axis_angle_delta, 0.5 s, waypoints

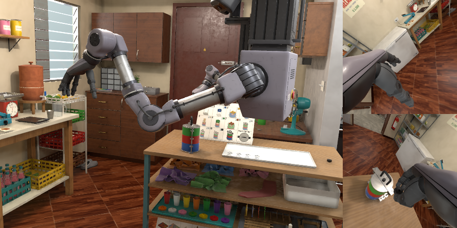R 522 -557 1064, 0 0 -100, 60 80 0, 18, tips 15 31 123, 22 64 125, 5 63 125, -12 43 56, -28 40 51. L 592 425 1214, 0 0 -100, -100 0 0, 96, tips 15 12 123, 26 -105 124, 5 -106 125, -16 -106 122, -40 -102 103. Base. Camera -226 1287 1357, 45 -88 -18, -89 -46 4

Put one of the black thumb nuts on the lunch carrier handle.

right position: 0.0 0.0 0.0; rotation: -0.05 -0.96 -0.29 0.2; gripper: 0.3; thumb: 0.3 2.1 -0.8; index: -0.1 -1.2 -0.4; middle: 0.0 -1.1 -0.5; ring: 0.0 0.0 0.0; little: 0.0 0.0 0.0
left position: 0.0 0.0 0.0; rotation: 0.54 0.84 -0.08 0.2
base: -1.2 -2.3 5.5
